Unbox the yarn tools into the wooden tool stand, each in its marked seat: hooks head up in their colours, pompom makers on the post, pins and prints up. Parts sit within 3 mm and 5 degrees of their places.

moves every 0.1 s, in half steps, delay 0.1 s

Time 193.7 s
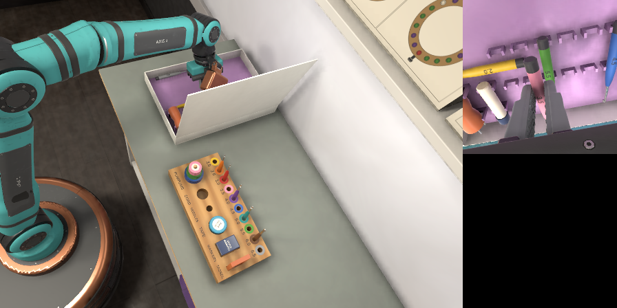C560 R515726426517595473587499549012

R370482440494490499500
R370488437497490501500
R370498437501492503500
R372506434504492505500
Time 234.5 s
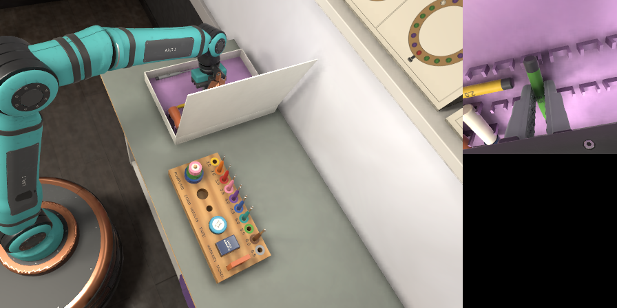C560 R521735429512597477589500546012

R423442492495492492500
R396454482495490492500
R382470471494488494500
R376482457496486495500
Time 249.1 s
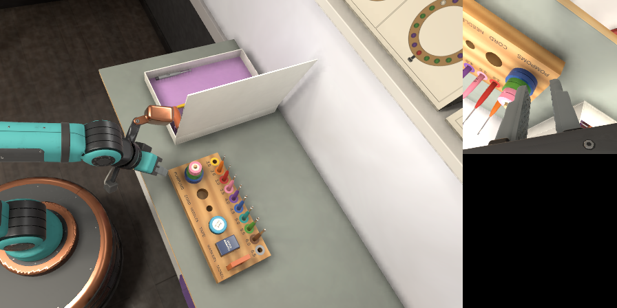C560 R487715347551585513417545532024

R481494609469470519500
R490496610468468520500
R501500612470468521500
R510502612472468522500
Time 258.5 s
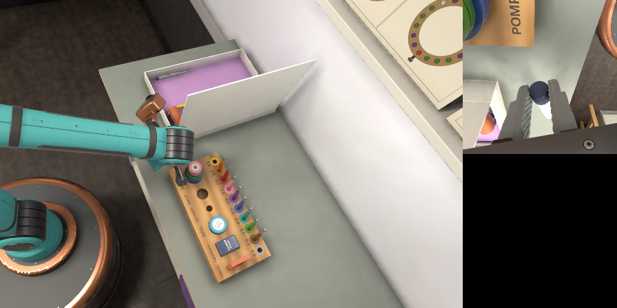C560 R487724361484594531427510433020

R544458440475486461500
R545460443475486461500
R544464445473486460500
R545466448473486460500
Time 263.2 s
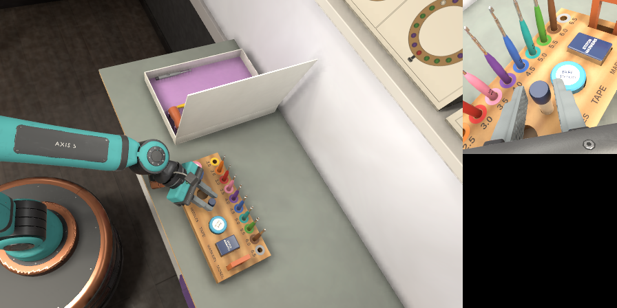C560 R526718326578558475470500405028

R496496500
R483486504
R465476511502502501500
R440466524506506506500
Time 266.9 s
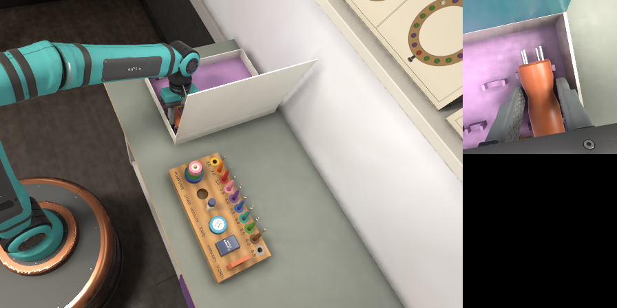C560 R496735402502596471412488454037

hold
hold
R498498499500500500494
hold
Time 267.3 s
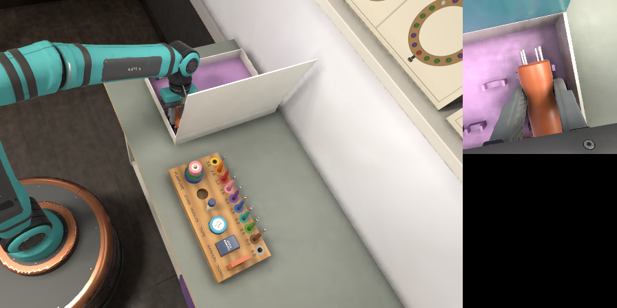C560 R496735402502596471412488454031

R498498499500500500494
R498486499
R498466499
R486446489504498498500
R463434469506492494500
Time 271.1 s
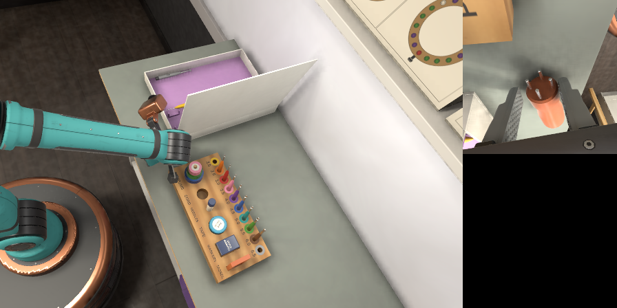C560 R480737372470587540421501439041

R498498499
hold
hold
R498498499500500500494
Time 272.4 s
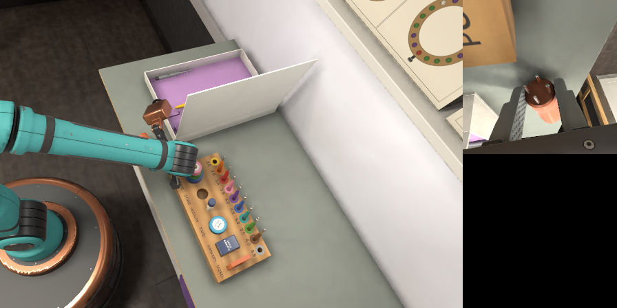C560 R480737371465582546420500439032

R511424467482496479500
R519420451476496471500
R521424440474496467500
R524432435470496465500
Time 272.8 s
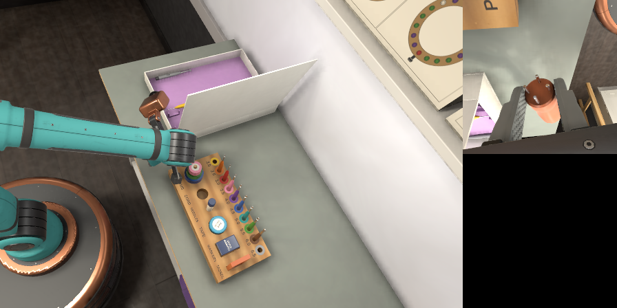C560 R482726367473588538422503438032

R524438432470496465500
R524444432468494464500
R524452435468494464500
R524458439468494464500
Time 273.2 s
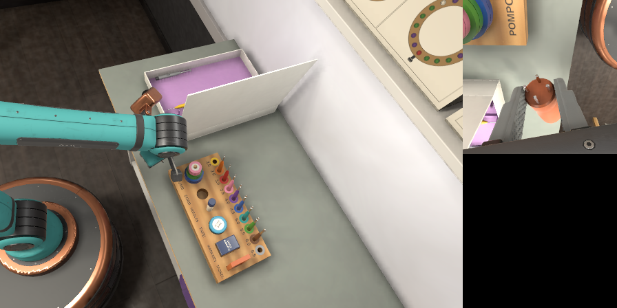C560 R486715356491597523424508435032

R524462442467494465500
R523468444467494465500
R526472448467494465500
R527476453467494465500
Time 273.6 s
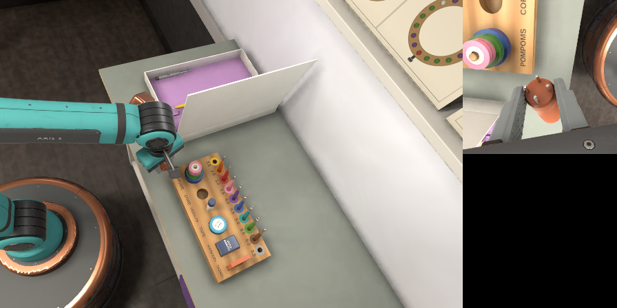C560 R490709346511599504429511431032

R528480459466494467500
R532486464466494467500
R535490467466494467500
R539496472466494467500
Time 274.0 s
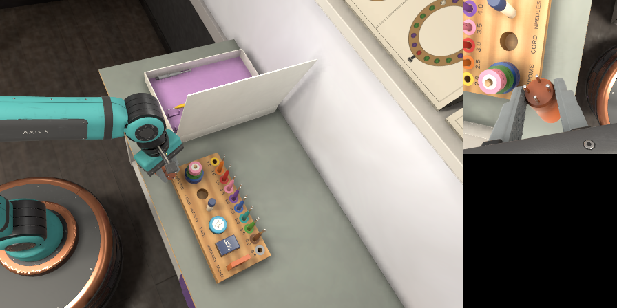C560 R495705339530594487433511426032

R543500480465494466500
R549506486464494468500
R555510492465494469500
R564516500465494469500
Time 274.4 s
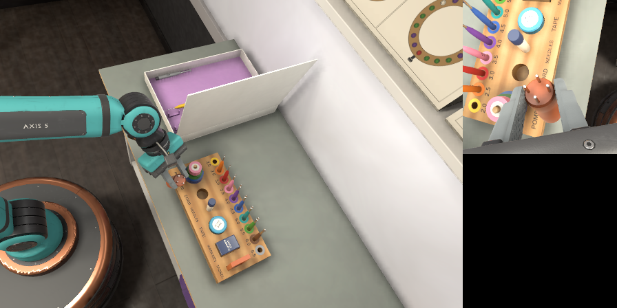C560 R503705335548582470437508422032

R567520506467494470500
R566522511469496474500
R561524512473496479500
R546526510481496486500
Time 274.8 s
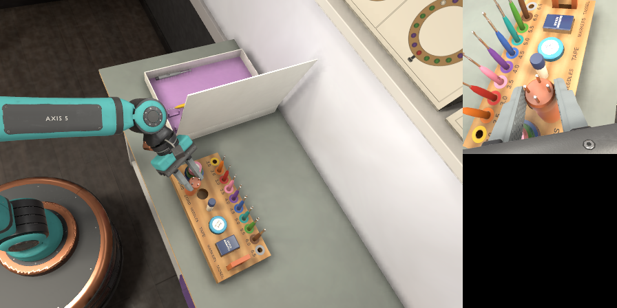C560 R514708335562566457440503420032

R528524508489498491500
R513516506
hold
R500502500
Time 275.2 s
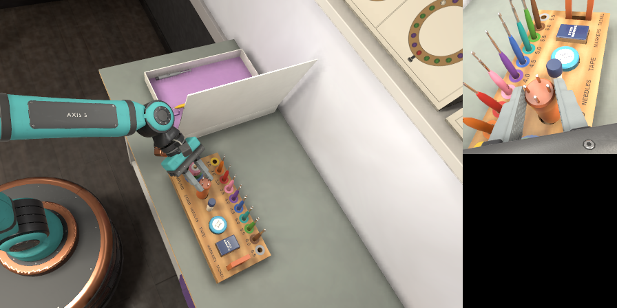C560 R520712337566558452441500419032

hold
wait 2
R498498499499500497500
R498500499
R498504499
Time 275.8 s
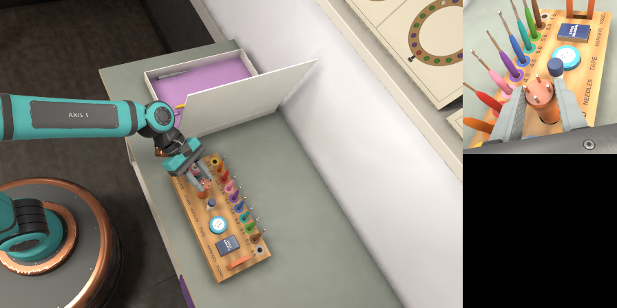C560 R520712337566557452441500419032

R498506499
R498508499
R498510499
R498512499
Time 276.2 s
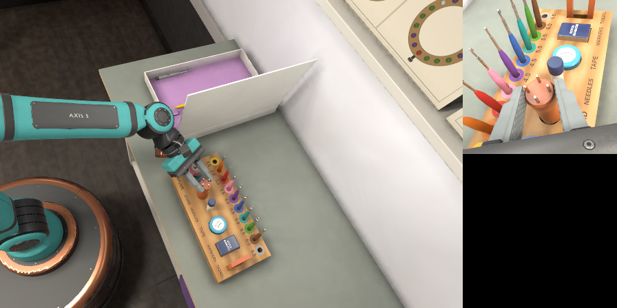C560 R521713337567557452441501419032

R499514497500500500500
R499512497
R499510497
R498510499
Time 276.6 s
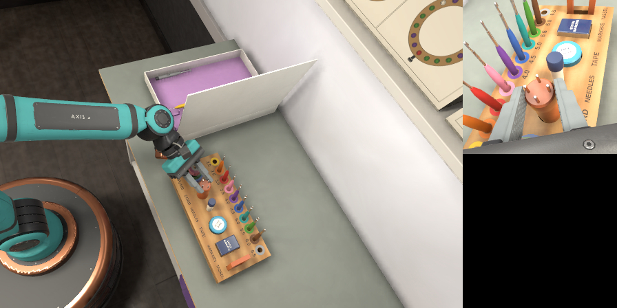C560 R521716337567557452442501419032

R498510499
R498512499
R498512499
hold
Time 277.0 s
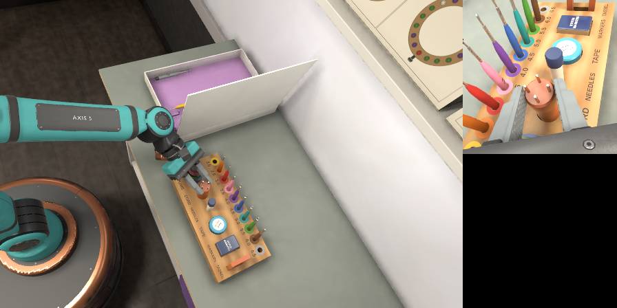C560 R521718337567557452442501419032

hold
hold
R498500499500500500510
R498500499500500500509
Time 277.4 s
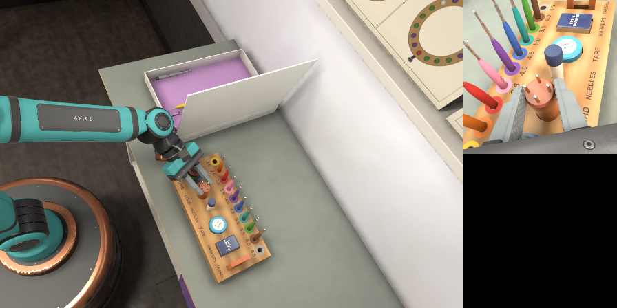C560 R521719337567556452442501419032

hold
hold
R493488503
R486472508
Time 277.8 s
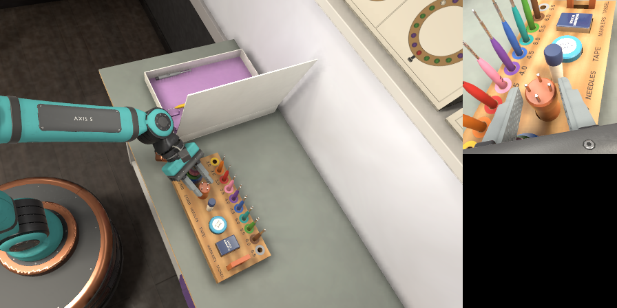C560 R521719336567556452442501419041

R471454517507502497500
R449444529519506493500
R426446546535514486500
R408458560550520480500
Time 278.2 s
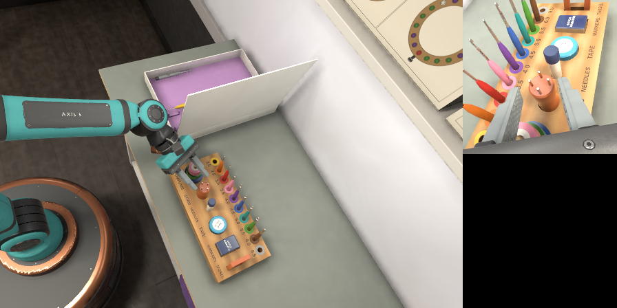C560 R515712340568558454440507420041

R403474572562526477500
R406488578569528477500
R416496582572528479494
R426502584573530482500
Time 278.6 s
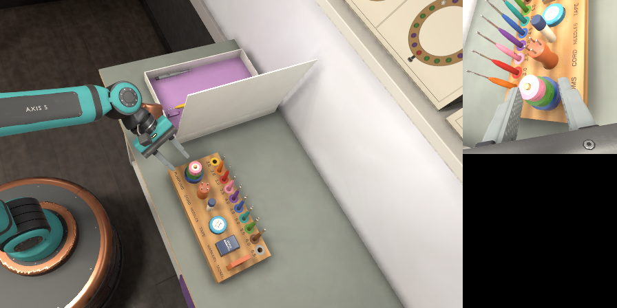C560 R499708352570563465432541439041

R439508587573530485494
R452512588573530485500
R464516591574530487494
R475518593575532490500
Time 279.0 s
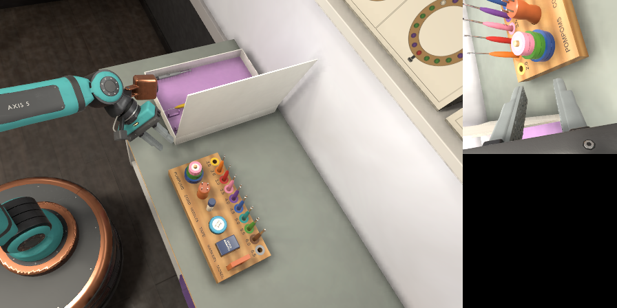C560 R489709366571568481430566474025

R485520595575532493494
R496524597574532495500
R505526598573532496500
R516528599574532499500
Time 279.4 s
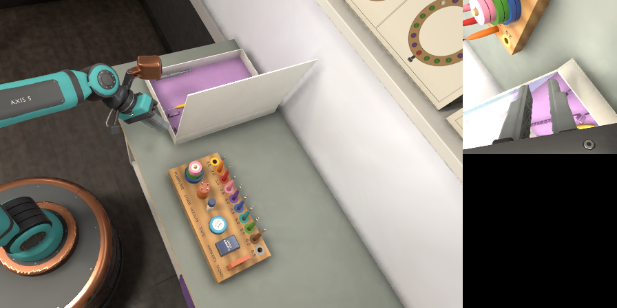C560 R487713382572570497432571518019

R523528602574532502500
R532530603575532505500
R538532604574530506500
R547536605573530508500
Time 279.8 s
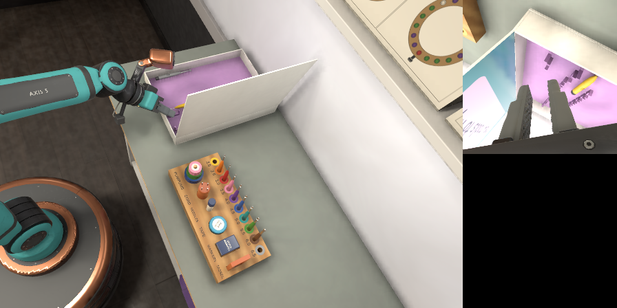C560 R491718399572569513438553558019

R552536601572528510500
R553538592566526511500
R545536575557522510500
R534532559544516509500
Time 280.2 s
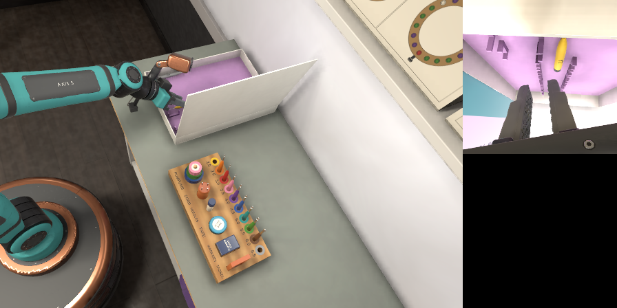C560 R499724416571565528448521583019

R522526540533512507500
R513518525523508505500
R507512511514504504500
hold
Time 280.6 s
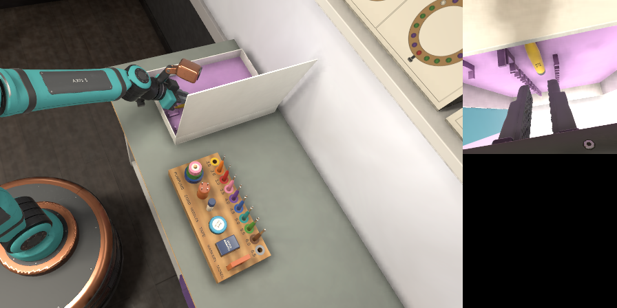C560 R503729423570562535454502589019

hold
hold
hold
R498512499501502498500
R498526499
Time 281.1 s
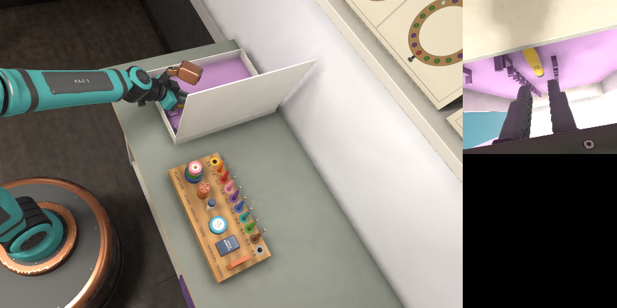C560 R504729423570562536454500589019

R497536501
R498534499
R498524499
R499514497
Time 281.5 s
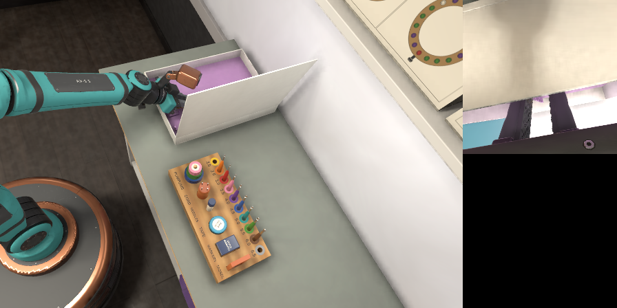C560 R503735424571561536455500589019

hold
hold
hold
R498498499500500500496
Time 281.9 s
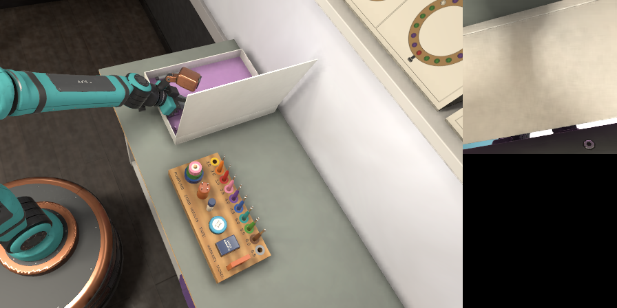C560 R503737423571561536455500589019

hold
R500498500500500500496
hold
R500498500500500500497
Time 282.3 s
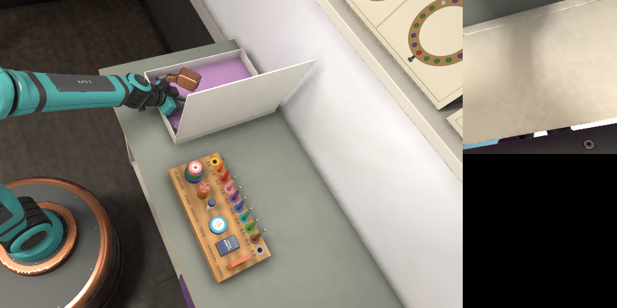C560 R504737423571561536455500589012

R498498499
R498494499500500500497
R502480497500500500497
R505458496500498500497
R508428491502498501500
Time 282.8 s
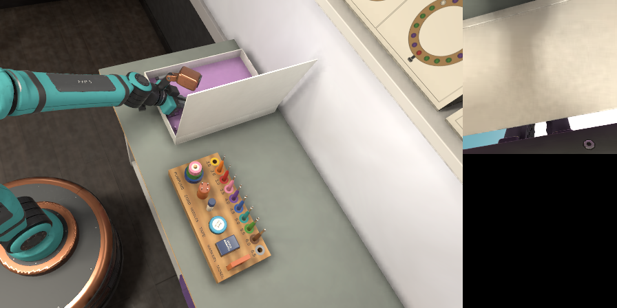C560 R504735423571561535455500589012

R506404487503498502500
R499398483505498503500
R492404479506496509500
R485410474507496511500
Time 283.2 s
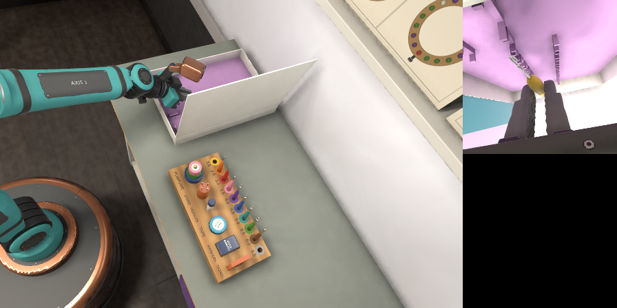C560 R505721421569562537454498589012

R480412468508496514500
R472410461508494517500
R466406453509492520500
R459402441510492525500
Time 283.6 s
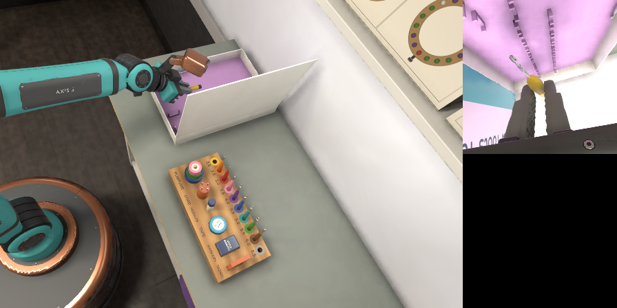C560 R501706416562566542452490587012

R454396431511490528500
R449398419510490532500
R448402410510490537500
R447412400508490540500
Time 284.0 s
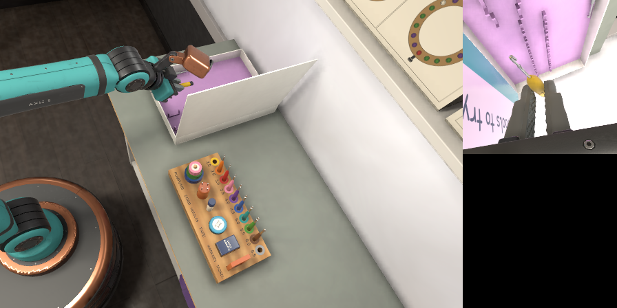C560 R494690403548573549451477584012

R449420393506490544500
R458430386500490545500
R469442384496492547500
R483458388489492547500
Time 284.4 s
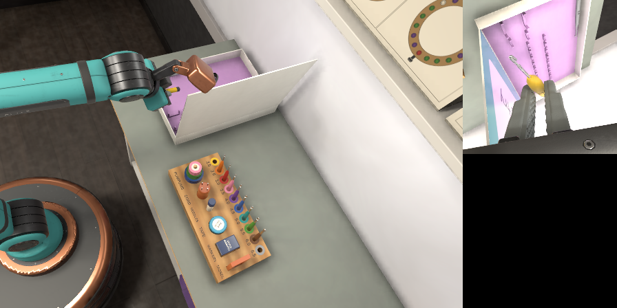C560 R486676386526581553453462580012

R494472393485494550500
R508486404480494547500
R521498414476494546500
R534510427471494543500
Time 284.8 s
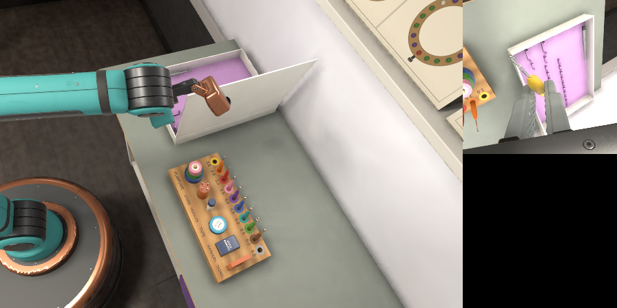C560 R486672369501588547461457581012

R547520437469496542500
R559530452466496540500
R567536464462496538500
R577546480462494535500
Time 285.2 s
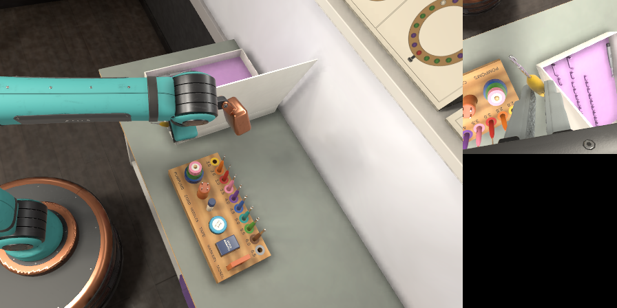C560 R494675359479593531468463587012

R584554491460494534500
R591564502459494531500
R593570513459494528500
R591580524461494528500
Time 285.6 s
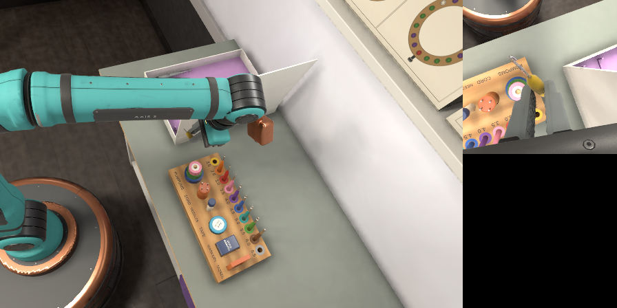C560 R508684358460591509470478593012

R586588528463494524500
R577600532467496522500
R565606531472496518500
R548604525479496515500
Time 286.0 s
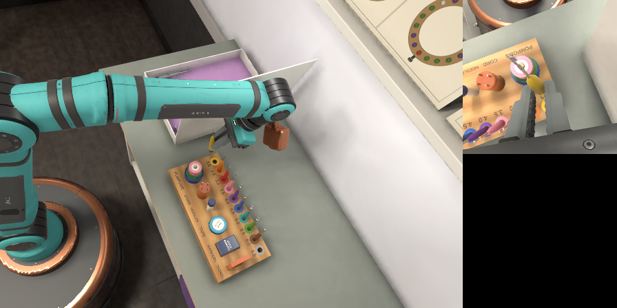C560 R523700363447584489470494595012

R532596517485498512500
R515578510
R504560505495500504500
R499536502
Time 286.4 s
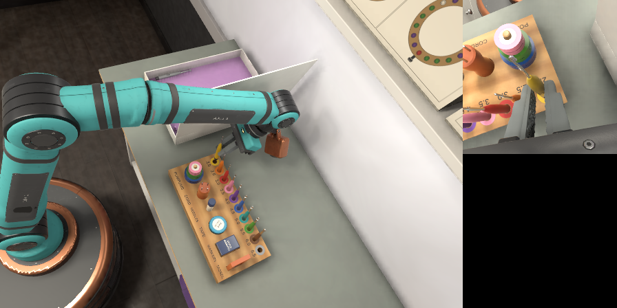C560 R529716366442579481469500595012

hold
hold
hold
hold
hold
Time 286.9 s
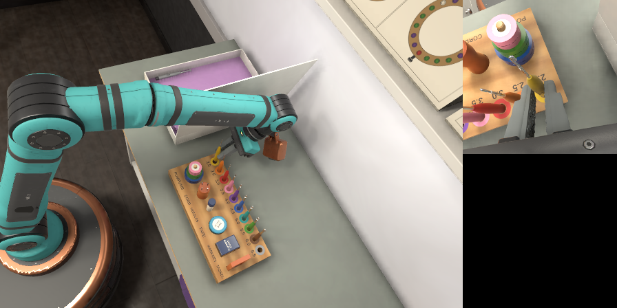C560 R529719366442579481469500595012

hold
R496496502
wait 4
R498500499
R497504498501500498500
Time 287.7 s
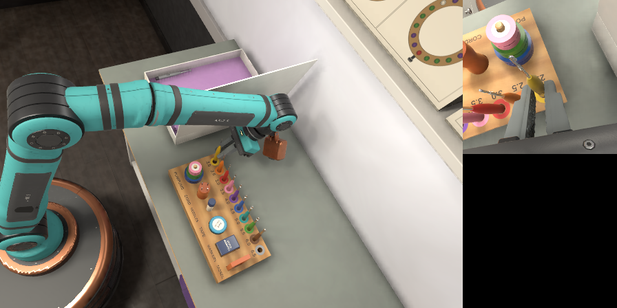C560 R529719366442579481469500595012

R497506498
R496508500
R497510501
R497512501
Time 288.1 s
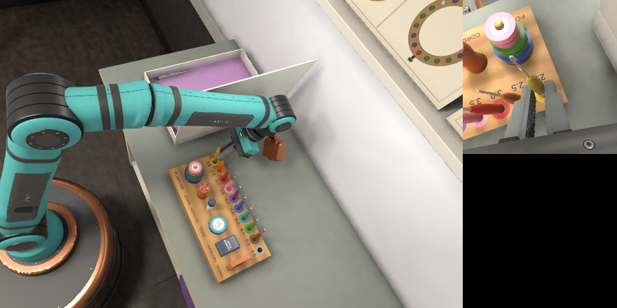C560 R529721366442579481469500595012

R497510501
R497510501
R497510501
R498510499
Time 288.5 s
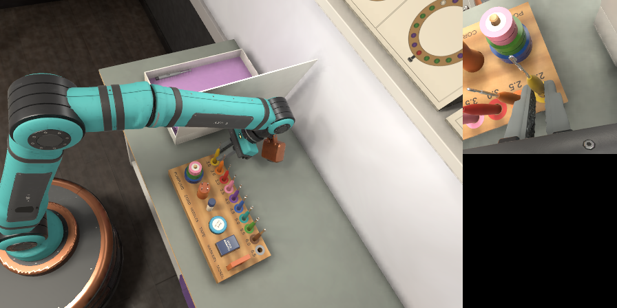C560 R529723366442579481469500595012

R498510499
R498510499
R497510501
R497510501
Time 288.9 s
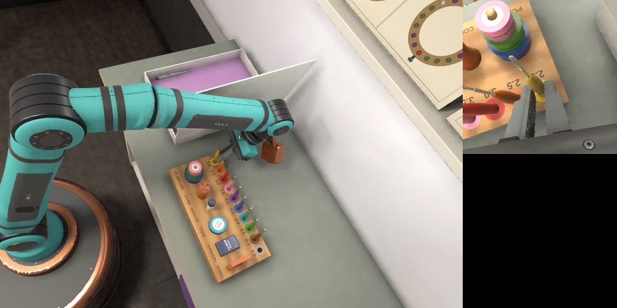C560 R529725366442579481469500595012

R497510501
R497510501
hold
hold
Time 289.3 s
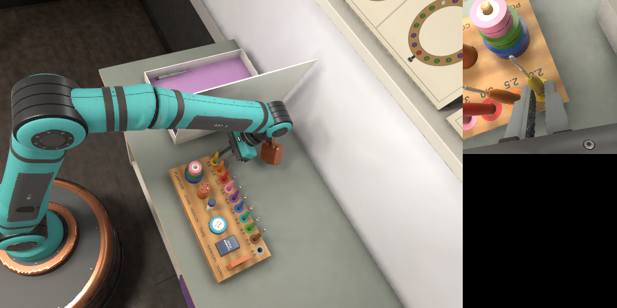C560 R529727366442579481469500595012

hold
R497500501500500500508
hold
hold
